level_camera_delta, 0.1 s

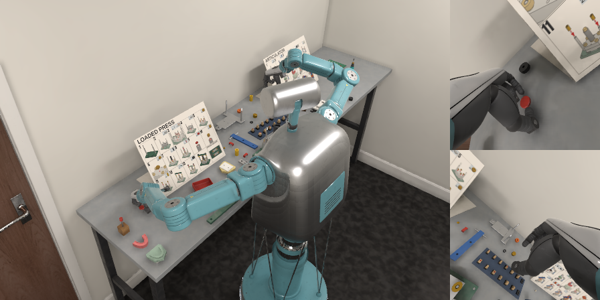R 226 1091 1766, 0 100 1, -74 -1 67, 25, tips 15 19 124, 15 74 126, 7 43 74. L -373 1392 1249, 0 100 0, 75 0 -67, 21, tips 17 -21 106, 17 -72 107, 6 -43 74. Base. Camera 1388, 0 64 76, 100 0 0

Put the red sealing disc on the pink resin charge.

R500500500500500500499t500500500m500500500 L500501500500500500493t500495500i500505500m500500499 B500500500
